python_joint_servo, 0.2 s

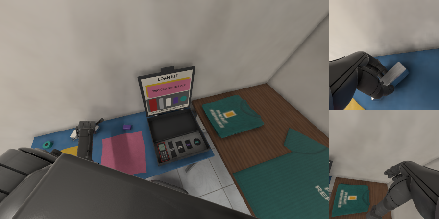R joints -25 147 55 74 117 -80 31, 530 -218 732, 0 0 -100, 100 0 0, 81, tips 13 -10 103, 18 89 104, 3 90 105, -11 90 102, -24 88 86. L joints -8 14 35 84 -11 -58 49, 323 561 20, 0 0 -100, -26 -97 0, 21, tips 14 -22 104, 18 -56 105, 3 -55 105, -10 -54 103, -24 -52 92. Torso joints 865. Base. Head 16 54. Camera 122 21 745, 56 16 -81, 28 -96 0
right.servo_j([-0.439, 2.559, 0.967, 1.295, 2.050, -1.395, 0.547])
right.gripper.move(0.081)
right.move_thumb(0.013, -0.010, 0.103)
right.move_index(0.018, 0.089, 0.104)
right.move_middle(0.003, 0.090, 0.105)
right.move_ring(-0.011, 0.090, 0.102)
right.move_little(-0.024, 0.088, 0.086)
left.servo_j([-0.141, 0.237, 0.603, 1.461, -0.197, -1.004, 0.854])
left.gripper.move(0.021)
left.move_thumb(0.014, -0.022, 0.104)
left.move_index(0.018, -0.056, 0.105)
left.move_middle(0.003, -0.055, 0.105)
left.move_ring(-0.010, -0.054, 0.103)
left.move_little(-0.024, -0.052, 0.092)
torso.move(0.865)
base.move(0.000, 0.000, 0.000)
head.move(0.280, 0.951)

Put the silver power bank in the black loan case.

left.servo_j([-0.146, 0.237, 0.606, 1.483, -0.191, -1.021, 0.848])
left.gripper.move(0.006)
left.move_thumb(0.014, -0.040, 0.099)
left.move_index(0.017, -0.045, 0.102)
left.move_middle(0.003, -0.050, 0.104)
left.move_ring(-0.010, -0.050, 0.102)
left.move_little(-0.023, -0.053, 0.092)
